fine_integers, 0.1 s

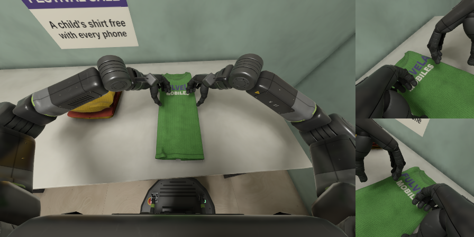R 484 -68 73, -7 26 -96, 89 46 6, 60, tips 15 9 125, 21 84 125, 4 84 125, -12 85 121, -28 87 110. L 487 61 73, -5 -27 -96, -91 40 -6, 60, tips 15 -9 124, 21 -84 125, 4 -84 125, -13 -85 121, -28 -87 109. Base. Head 0 50. Camera 143 0 459, 52 0 -85, 0 -100 0
48431,-6773,7307,-15110,-25059,-2809,6008,1504,906,12464,2096,8417,12542,408,8412,12519,-1228,8475,12147,-2766,8709,10954,48653,6056,7272,15905,-24658,2984,6024,1487,-910,12430,2075,-8447,12507,409,-8421,12520,-1267,-8505,12144,-2789,-8707,10891,0,0,0,20,8725

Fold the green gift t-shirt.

48835,-5964,6095,-15299,-24885,-2933,6005,1508,882,12463,2091,8480,12540,412,8431,12522,-1225,8494,12148,-2755,8707,10955,48339,5146,6060,16092,-24411,2889,6035,1497,-962,12428,2071,-8466,12507,413,-8440,12523,-1260,-8465,12145,-2702,-8631,10892,-9,22,1,48,8722
